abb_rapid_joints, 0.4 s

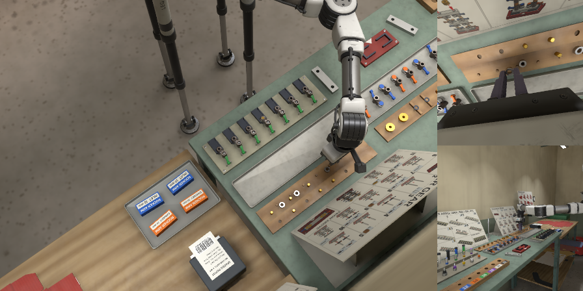R joints -52 84 87 82 -84 -92 -42, 818 118 900, 0 0 -100, 22 -97 0, 16. Torso joints 669. Base. Camera 1161 -326 2236, -36 10 -93, 40 92 -5
MoveAbsJ [-52.4,84.1,87.0,81.6,-84.0,-92.2,-41.8], vmax, fine, tool0;
g_MoveTo 16.1;
Set_torso [668.9];
Set_base [0.0,0.0,0.0];

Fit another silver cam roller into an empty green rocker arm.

MoveAbsJ [-62.4,83.9,87.0,104.2,-85.3,-94.5,-54.3], vmax, fine, tool0;
g_MoveTo 13.3;
